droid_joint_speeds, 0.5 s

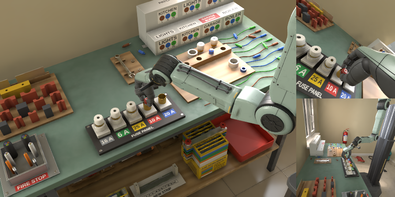R joints -26 -4 98 -18 -62 31, 520 175 75, 0 0 -100, 100 -1 0, 18, tips 20 37 148, 31 74 150, 8 74 150, -14 52 67. Torso joints 832. Base. Camera -283 536 975, 64 -29 -71, -47 -88 -6

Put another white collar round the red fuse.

[0.12, -0.03, 0.35, 0.09, -0.28, -0.18, 0.56, 0.000, -0.026, 0.000, 0.000, 0.029, 0.000, 0.000, 0.027, 0.000, 0.001, -0.004, 0.021, 0.000, 0.000, 0.000, 0.000]
